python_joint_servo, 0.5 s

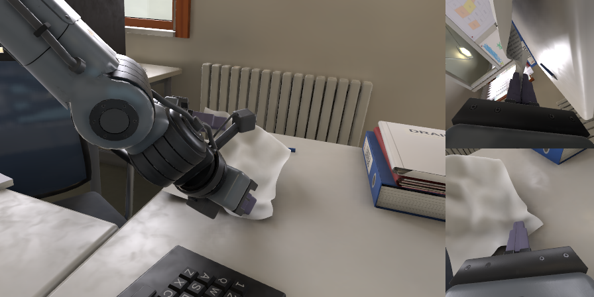R joints 48 23 -104 50 1 15 -119, 572 -88 19, 41 65 -64, 84 -54 0, 0. L joints -9 -6 -23 64 33 28 53, 487 126 76, 99 12 -7, -13 70 -70, 6. Torso joints 529. Base. Camera 599 -557 291, -14 92 -36, 98 18 7
right.servo_j([0.839, 0.401, -1.808, 0.866, 0.014, 0.270, -2.079])
right.gripper.move(0.000)
left.servo_j([-0.151, -0.111, -0.399, 1.112, 0.583, 0.487, 0.929])
left.gripper.move(0.006)
torso.move(0.529)
base.move(0.000, 0.000, 0.000)

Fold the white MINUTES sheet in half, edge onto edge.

right.servo_j([0.839, 0.401, -1.810, 0.865, 0.009, 0.265, -2.079])
left.servo_j([-0.174, -0.113, -0.225, 1.129, 0.298, 0.380, 1.375])
left.gripper.move(0.000)
base.move(0.000, 0.000, -0.001)
